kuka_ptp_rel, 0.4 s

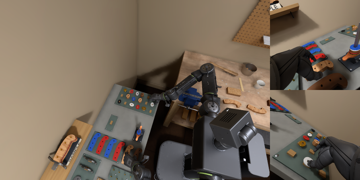R joints 89 94 -120 137 14 -39 88, 414 -308 32, 23 17 -96, 97 -8 22, 20, tips 13 17 105, 13 62 106, 5 36 63, -8 34 55, -18 33 50. L joints 107 58 -125 128 42 -37 97, 474 122 83, 0 -40 -92, -99 12 -5, 24, tips 13 -14 104, 13 -64 106, 6 -36 62, -8 -34 55, -18 -33 50. Torso joints 741. Base. Camera 409 237 1122, 14 -50 -86, -97 -25 -1

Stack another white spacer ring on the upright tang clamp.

R: PTP_REL {A1 -2.67, A2 2.61, A3 5.55, A4 -4.09, A5 26.70, A6 8.69, A7 -19.29}
R: GRIP(22.7)
